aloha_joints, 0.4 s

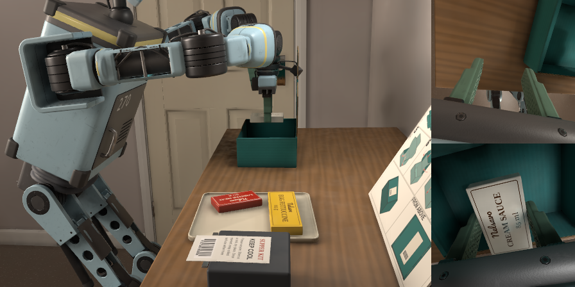R joints 120 7 -91 78 -85 91 -109, 520 20 119, 0 0 -100, 0 -100 0, 55. L joints 145 59 -110 118 103 -74 55, 467 247 178, 17 -17 -97, -5 -98 17, 50. Torso joints 420. Base. Camera 584 -1270 390, -17 95 -26, 99 16 -5
[2.533, 1.028, -1.921, 2.059, 1.799, -1.297, 0.956, 0.45, 2.094, 0.116, -1.580, 1.358, -1.488, 1.590, -1.899, 0.50, 0.420, 0.000, 0.000, 0.000]

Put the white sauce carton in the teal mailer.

[2.533, 1.026, -1.920, 2.059, 1.800, -1.297, 0.958, 0.45, 2.087, -0.058, -1.582, 1.152, -1.501, 1.587, -1.921, 0.46, 0.420, 0.000, 0.000, 0.000]
